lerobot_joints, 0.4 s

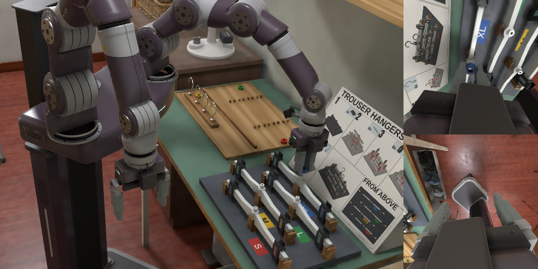R joints 20 5 23 127 0 25 11, 310 -278 211, 0 0 -100, -52 -85 0, 94. L joints -1 44 28 63 0 45 -39, 552 183 123, 0 0 -100, -63 -78 0, 21. Torso joints 763. Base. Camera 780 -980 931, -36 76 -53, 89 46 6
{"right_j1.pos": 19.9, "right_j2.pos": 5.4, "right_j3.pos": 23.0, "right_j4.pos": 127.1, "right_j5.pos": 0.3, "right_j6.pos": 24.7, "right_j7.pos": 11.4, "right_grip.pos": 100, "left_j1.pos": -0.6, "left_j2.pos": 44.4, "left_j3.pos": 27.7, "left_j4.pos": 62.9, "left_j5.pos": 0.2, "left_j6.pos": 44.7, "left_j7.pos": -38.6, "left_grip.pos": 23, "t1.pos": 762.5, "forward.pos": 0.0, "left.pos": 0.0, "turn_left.pos": 0.0}

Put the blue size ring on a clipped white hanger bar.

{"right_j1.pos": 19.8, "right_j2.pos": 5.4, "right_j3.pos": 23.0, "right_j4.pos": 127.0, "right_j5.pos": 0.2, "right_j6.pos": 24.8, "right_j7.pos": 11.4, "right_grip.pos": 100, "left_j1.pos": -0.6, "left_j2.pos": 45.5, "left_j3.pos": 27.9, "left_j4.pos": 62.4, "left_j5.pos": 0.2, "left_j6.pos": 43.9, "left_j7.pos": -38.7, "left_grip.pos": 0, "t1.pos": 762.5, "forward.pos": -0.2, "left.pos": 0.1, "turn_left.pos": 0.0}
